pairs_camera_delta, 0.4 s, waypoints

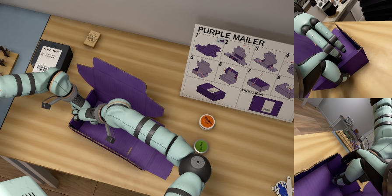R -209 78 1340, -15 27 95, -96 -28 -7, 50, tips 12 8 104, 18 71 105, 4 70 105. L -232 55 1404, -11 34 93, -91 -41 4, 15, tips 12 -26 103, 18 -53 104, 4 -54 103. Base. Camera 1346, -1 -39 -92

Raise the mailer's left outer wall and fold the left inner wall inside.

R: position x=+3 y=+4 z=+10 rotation rx=-0.1 ry=-0.5 rz=-1.2 thumb thumb_x=+1 thumb_y=+0 thumb_z=+0 index index_x=+0 index_y=+0 index_z=+0 middle middle_x=+0 middle_y=+0 middle_z=+0 | L: position x=+0 y=+2 z=+6 rotation rx=-0.6 ry=-1.0 rz=-4.4 grip=-15 thumb thumb_x=+2 thumb_y=-14 thumb_z=-4 index index_x=-1 index_y=+7 index_z=-2 middle middle_x=+0 middle_y=+3 middle_z=+0
